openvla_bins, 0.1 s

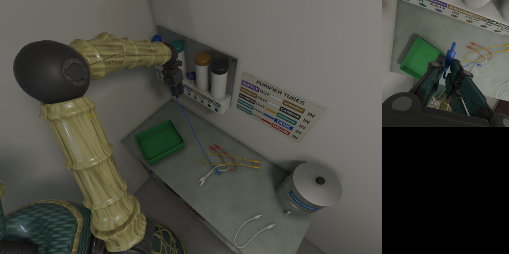R -67 -180 963, 13 51 85, 75 51 -42, 13. Base. Camera 1174, -7 -56 -82

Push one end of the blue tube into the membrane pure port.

138 131 113 128 128 128 0 128 128 128
